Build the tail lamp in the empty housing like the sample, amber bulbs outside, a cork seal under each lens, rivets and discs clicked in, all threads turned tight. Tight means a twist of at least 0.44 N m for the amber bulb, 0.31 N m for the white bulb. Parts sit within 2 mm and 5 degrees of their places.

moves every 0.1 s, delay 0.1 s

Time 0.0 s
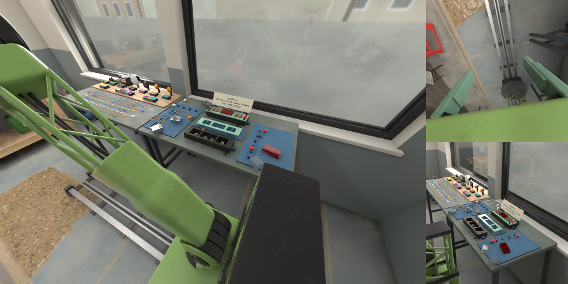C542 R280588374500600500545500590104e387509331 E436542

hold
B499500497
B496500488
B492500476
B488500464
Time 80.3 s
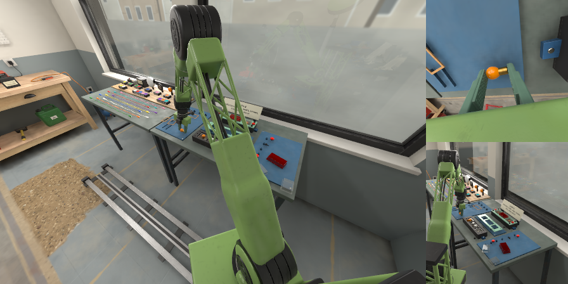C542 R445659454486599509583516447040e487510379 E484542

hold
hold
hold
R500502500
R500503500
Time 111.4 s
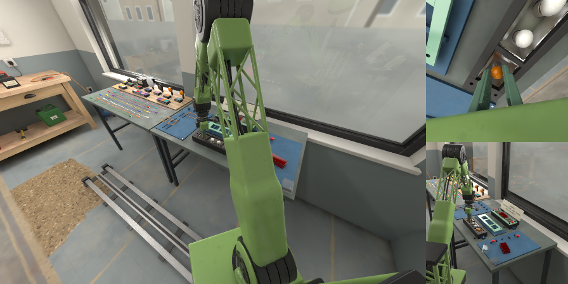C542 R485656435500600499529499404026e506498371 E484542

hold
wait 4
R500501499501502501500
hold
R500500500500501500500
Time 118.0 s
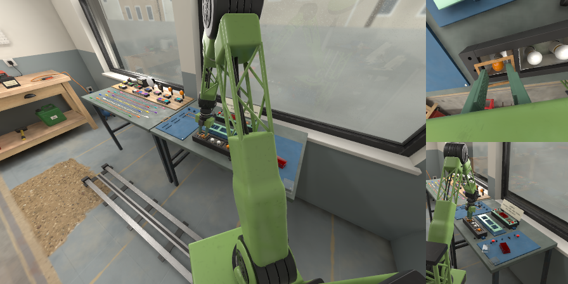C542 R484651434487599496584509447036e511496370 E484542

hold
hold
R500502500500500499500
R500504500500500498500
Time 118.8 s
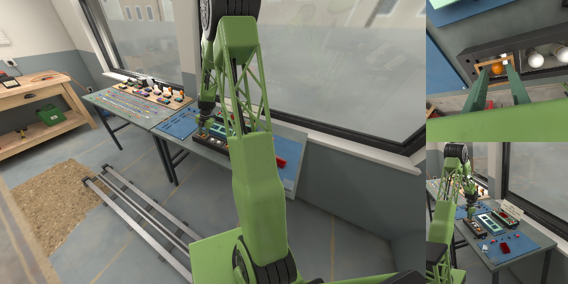C542 R484654434489599496585507447036e510497372 E484542

R501504500500500499500
R503502500501500498500
R502502501502500495500
R501503501502500493500
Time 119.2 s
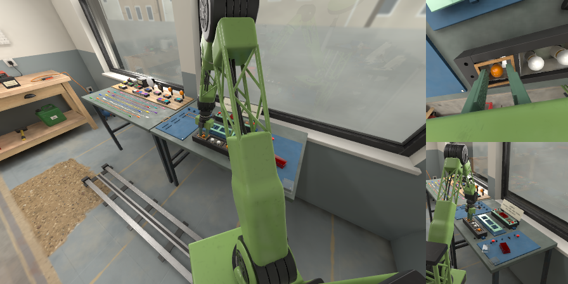C542 R485655434493600497585505447036e509498372 E484542

R500504500502501494500
R500503500502500495500
R500503500
R499504500500500499495
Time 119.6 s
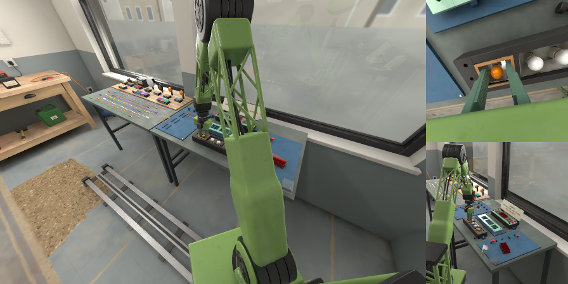C542 R485656435500600500585500447035e506498371 E484542

hold
R500503499500500500492
hold
R500499500500500500503
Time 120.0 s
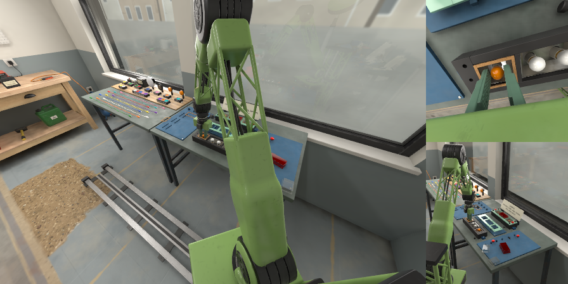C542 R485656434500600500585500447027e506498372 E484542

R500499501
R500496500
R500494500
R500495500
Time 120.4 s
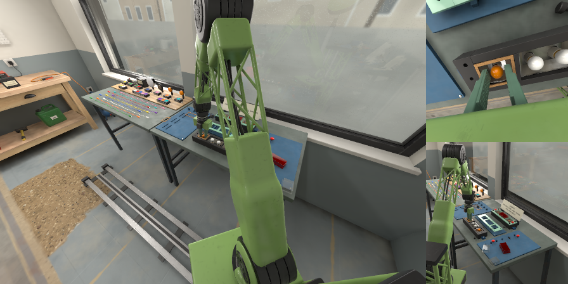C542 R485655434500600500585500447030e506498371 E484542

R500495500
R500494500501501500511
R500495500
R500498500500500500500
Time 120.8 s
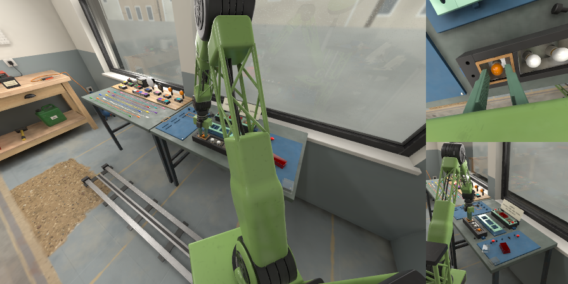C542 R485653434500600500584500446036e507497370 E484542

hold
hold
R500501500
R500504500
R500506500
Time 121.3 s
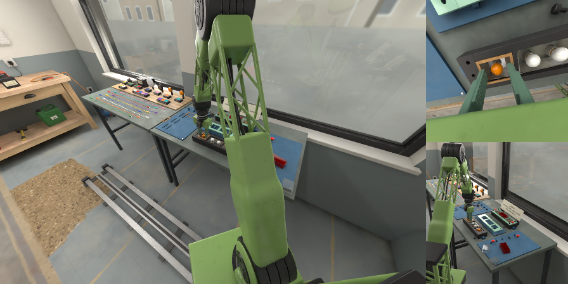C542 R485653434500600500585500447041e507497370 E484542

R500508500
R500510500
R500511500
R500510500
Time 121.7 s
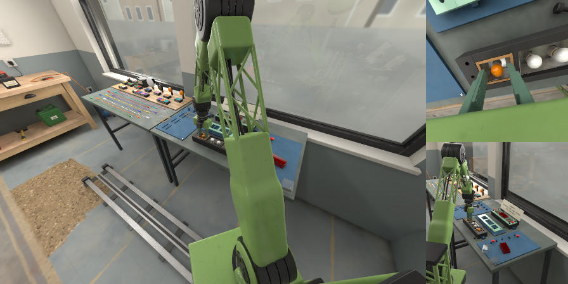C542 R485655435500600500585500447041e506497371 E484542

R500510500
R500509500
hold
R500509500
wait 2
R500497500
R499486503500502500500
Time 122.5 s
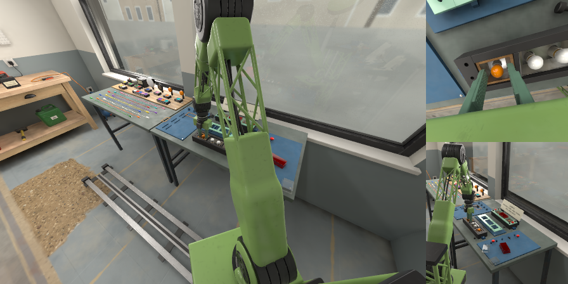C542 R485655435500600500585500447041e506498371 E484542

R493481519500511500500
R486485538499521501474
R482496551499528501500
R480502557499532501500
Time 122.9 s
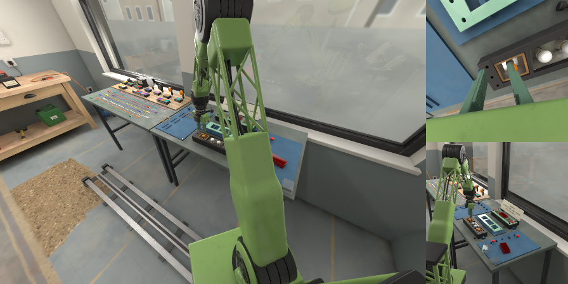C542 R480649448499600499567500426029e505501374 E484542

R478505560500534501500
R478507561500534501500
R478506560500533501500
R478507561500533502500
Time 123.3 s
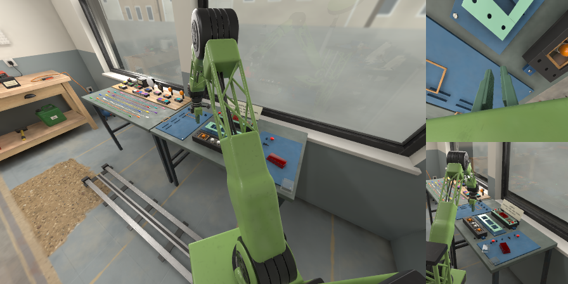C542 R472650471498600499529499404015e501511386 E484542

R478506561501534502500
R478506560501533502500
R479506557501531503500
R481506552501528503500
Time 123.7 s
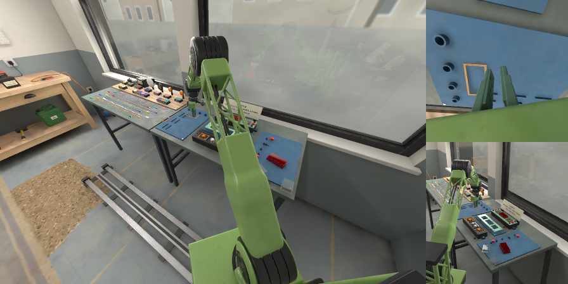C542 R461653499494600500475499403015e496533404 E484542

R486504538501521502500
R490503524501513502500
R496500512501506501500
hold
